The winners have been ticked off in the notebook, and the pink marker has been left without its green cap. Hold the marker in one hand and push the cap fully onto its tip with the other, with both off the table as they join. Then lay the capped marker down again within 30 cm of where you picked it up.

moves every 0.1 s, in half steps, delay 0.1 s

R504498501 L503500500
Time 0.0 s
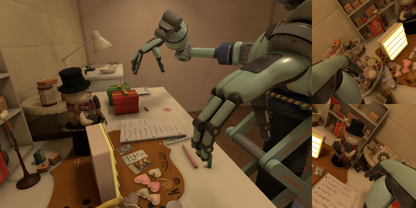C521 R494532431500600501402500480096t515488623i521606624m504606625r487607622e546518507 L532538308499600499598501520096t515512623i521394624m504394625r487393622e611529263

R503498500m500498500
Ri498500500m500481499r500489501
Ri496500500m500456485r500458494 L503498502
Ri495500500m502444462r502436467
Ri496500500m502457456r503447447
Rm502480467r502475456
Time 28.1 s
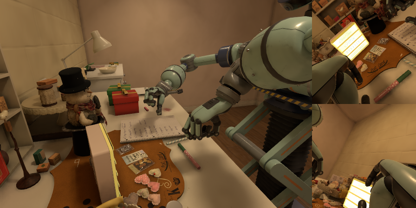C521 R500564397488558420466422448020t517522606i517571608m506543574r490540566e555535516 L534571361500600500598500522017t517476606i517430608m506456574r490460566e577491292

hold
hold
hold
hold
hold
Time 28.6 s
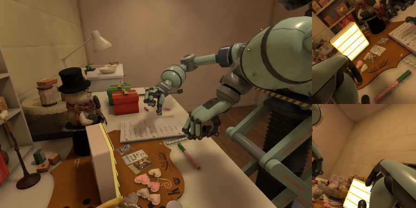C521 R500564397488558420466422448020t517522606i517571608m506543574r490540566e555535516 L534571361500600500598500522017t517476606i517430608m506456574r490460566e577491292

done
